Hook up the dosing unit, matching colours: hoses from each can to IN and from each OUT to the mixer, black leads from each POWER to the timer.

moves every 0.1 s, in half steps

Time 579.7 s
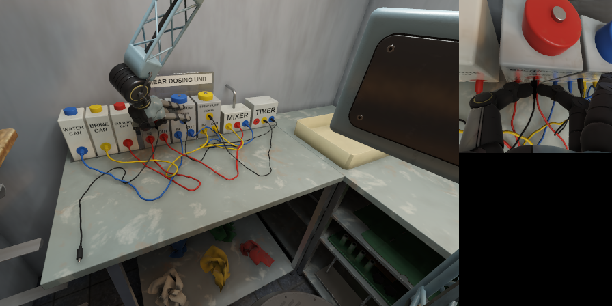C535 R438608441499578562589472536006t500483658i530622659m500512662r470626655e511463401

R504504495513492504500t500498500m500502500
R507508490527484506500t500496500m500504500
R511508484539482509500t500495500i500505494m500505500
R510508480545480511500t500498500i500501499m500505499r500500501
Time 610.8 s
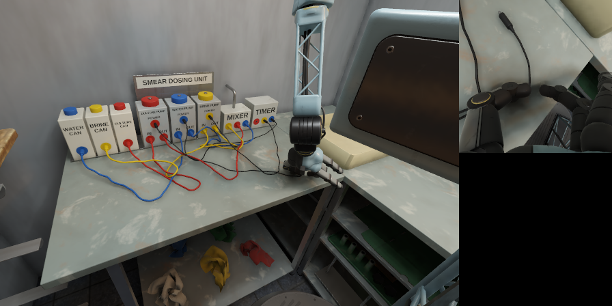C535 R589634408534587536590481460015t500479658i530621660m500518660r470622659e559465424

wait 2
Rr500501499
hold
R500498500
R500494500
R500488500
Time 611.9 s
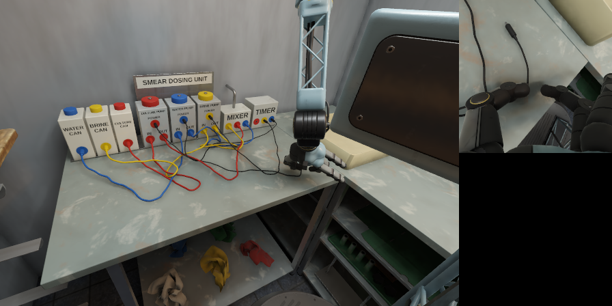C535 R588628410532586540592483464018t500478658i530625657m500519660r470625657e560460423

R498478543516464501500
R499484552520456502500
R497486553522452502500
R497488553522454502500
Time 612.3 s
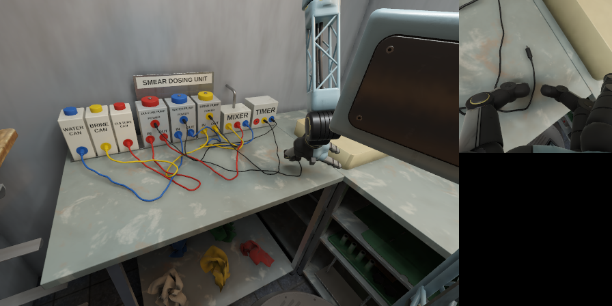C535 R587624421516580558599486492018t500478658i530625657m500519660r470625657e562462424

R497490545520462504500e507528504
R499492533516472503500e503524503
R499496518510482501500
R500498508
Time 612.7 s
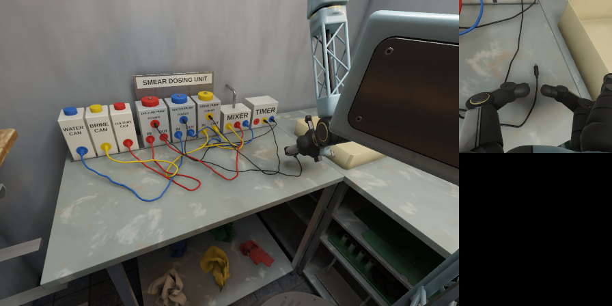C535 R586622429501573568598487513018t500478658i530625657m500519660r470625657e563466425

R501500502502498501500
hold
hold
R500514521
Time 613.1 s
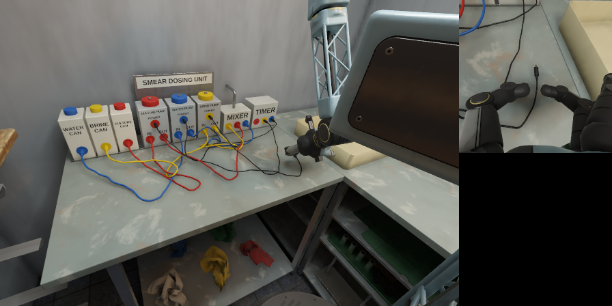C535 R587622429500573569598487514018t500478658i530625657m500519660r470625657e563467425

R502528542
R504536551
R502536549
R503536534
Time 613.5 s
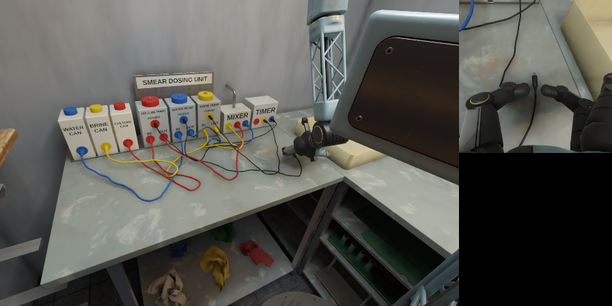C535 R587629439500572569598487514018t500478658i530625657m500519660r470625657e565470425

R503534518
R502526507
R501518502
R500512500
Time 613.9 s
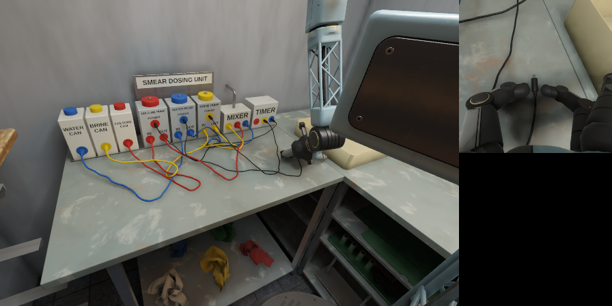C535 R588635442500572569598487514018t500478658i530625657m500519660r470625657e566475426

R500506500
hold
R502506499
hold
Rt500499502
hold
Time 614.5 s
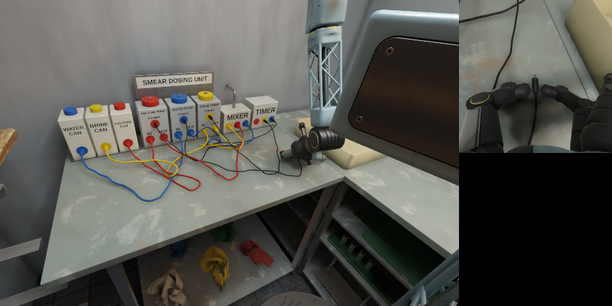C535 R587635442499572569598488513017t500479657i530625657m500519660r470625657e567475426

R502502499501496498500
R502500499501494498500e492506500
R503500497500492500500t500499502
R501502498500492500500
